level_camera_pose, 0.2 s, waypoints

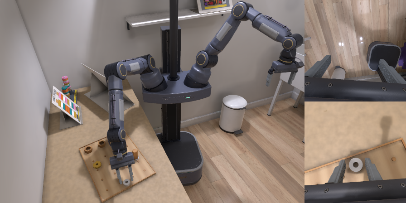R -171 891 635, 15 87 -48, -96 1 -28, 44. L 645 610 1000, 0 100 0, -100 0 -8, 110. Base. Camera 1730, -3 57 82, 100 5 0
R457723409515587452404501472044 L661653500500600500400500492110 B500500500

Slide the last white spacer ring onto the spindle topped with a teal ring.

R457725409515587452404501472004 L661652500500600500400500492110
